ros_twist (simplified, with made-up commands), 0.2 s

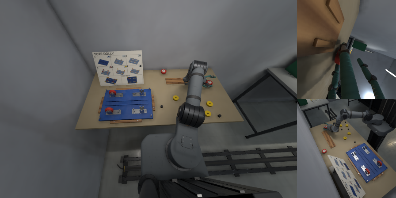R 652 -474 43, 23 -91 -34, 88 4 47, 81. Base. Camera 11 164 734, 56 -4 -83, -6 -100 0

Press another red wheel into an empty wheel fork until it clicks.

twist: {linear: {x: 0.002, y: -0.008, z: -0.005}, angular: {x: 0.00, y: 0.00, z: 0.00}}
gripper: {position: 0.081}
cmd_vel: {linear: {x: 0.000, y: 0.000}, angular: {z: 0.00}}
